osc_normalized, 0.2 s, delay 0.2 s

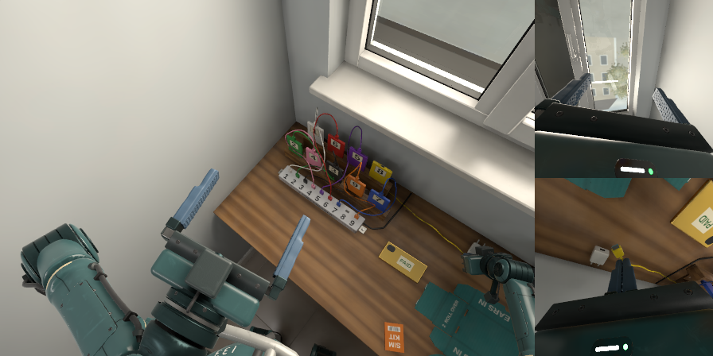R 515 -499 83, 34 11 -93, -31 95 0, 0. L 323 -1 802, 97 -20 -11, 22 95 21, 110. Base. Camera 219 -98 1142, 37 24 -90, 26 -95 -15

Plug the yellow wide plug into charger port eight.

[-0.229, -0.110, 0.025, -0.005, -0.004, 0.106, 1.00, 0.000, 0.000, 0.000, 0.000, 0.000, 0.000, -1.00, 0.000, 0.000, 0.000]
